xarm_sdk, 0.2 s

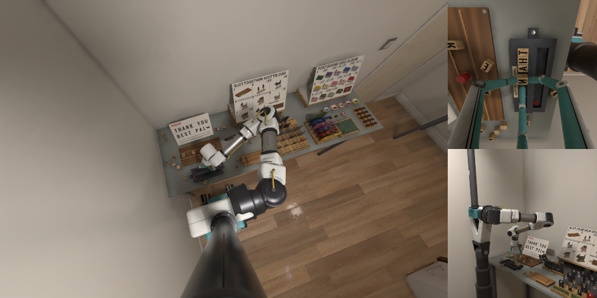R 335 5 53, 0 12 -99, -87 50 6, 19, tips 0 -18 199, 16 10 200, -9 5 197. Base. Camera 30 -24 1141, 34 -11 -93, -31 -95 0
arm.set_servo_cartesian([334.9, 5.2, 53.5, 176.7, 6.2, -120.2])
arm.set_gripper_position(92)
arm.move_thumb(0.0, -18.5, 199.4)
arm.move_index(16.2, 9.5, 200.0)
arm.move_middle(-8.9, 5.2, 197.3)
base.move(0.0, 0.0, 0.0)

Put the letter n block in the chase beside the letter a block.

arm.set_servo_cartesian([334.4, 5.8, 42.6, 176.7, 6.2, -120.2])
arm.set_gripper_position(16)
arm.move_thumb(0.0, -12.1, 197.7)
arm.move_index(11.0, 1.3, 197.6)
arm.move_middle(-9.3, 5.6, 197.3)
base.move(0.0, 0.1, 0.0)
